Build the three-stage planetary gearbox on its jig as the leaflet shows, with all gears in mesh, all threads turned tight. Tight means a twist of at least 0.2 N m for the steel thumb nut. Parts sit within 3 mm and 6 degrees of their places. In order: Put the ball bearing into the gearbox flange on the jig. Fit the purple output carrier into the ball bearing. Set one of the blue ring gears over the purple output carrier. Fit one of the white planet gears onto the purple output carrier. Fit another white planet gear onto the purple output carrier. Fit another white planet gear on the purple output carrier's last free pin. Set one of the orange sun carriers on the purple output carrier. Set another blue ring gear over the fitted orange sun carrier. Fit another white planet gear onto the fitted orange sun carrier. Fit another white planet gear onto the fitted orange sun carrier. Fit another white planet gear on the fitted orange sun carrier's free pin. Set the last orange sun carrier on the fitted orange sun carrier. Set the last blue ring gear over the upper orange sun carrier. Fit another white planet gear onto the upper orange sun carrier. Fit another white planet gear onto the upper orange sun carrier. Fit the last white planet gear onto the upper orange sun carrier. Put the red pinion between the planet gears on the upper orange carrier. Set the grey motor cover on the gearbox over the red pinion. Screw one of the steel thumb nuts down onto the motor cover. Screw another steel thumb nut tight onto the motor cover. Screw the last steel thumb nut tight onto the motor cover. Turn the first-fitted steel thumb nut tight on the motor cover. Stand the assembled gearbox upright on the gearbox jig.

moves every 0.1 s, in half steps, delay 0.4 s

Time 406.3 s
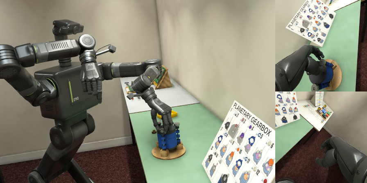C515 R457570514500600500521500402022t515522624i515572626m506544574r490540566l478539559e381524502 L515624551499600499418500557027t515474624i524432626m506432625r490459562l478460556e515571643

hold
hold
L499498501501502501500t500495500i499506500m500505500
L499498501501504501500
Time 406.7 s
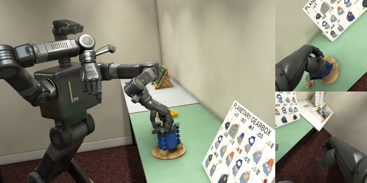C515 R457570514500600500521500402022t515522624i515572626m506544574r490540566l478539559e381524502 L515623551500600500401501515027t515474624i524432626m506432625r490459565l479461559e511572632

L499498501500506500500i500506500m500505500
L500498503497510500500t500501500i500507500m500501500
L500498503499516501500t501496499i500503499m500502499
L500498503500524500500t501491497i499504498m500504498r500500498l500500498e509492522
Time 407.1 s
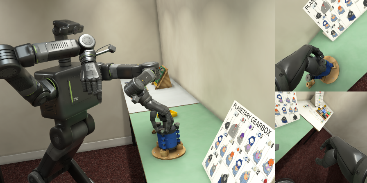C515 R457570514500600500521500402022t515522624i515572626m506544574r490540566l478539559e381524502 L515624551500600500401500515026t515474624i524433626m506433625r490459566l479461559e511572631

L500498503500546500500t501490497r500500497l501500497
L499496501500568500500t500491498
L500496503500592500500r500500497l501499497e521500573
L500496503499606501500t499491498r500500497
